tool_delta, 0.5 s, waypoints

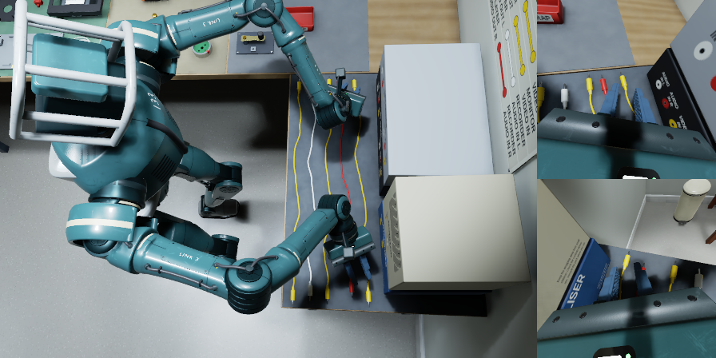R 108 1175 116, 31 65 -70, -92 0 -40, 27. L 113 1176 642, 32 65 69, 91 -1 -41, 27. Base. Camera 1239, -10 95 31, 99 10 0

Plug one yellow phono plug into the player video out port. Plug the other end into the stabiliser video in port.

R492495563500500500499 L493497562501501500500 B500500500
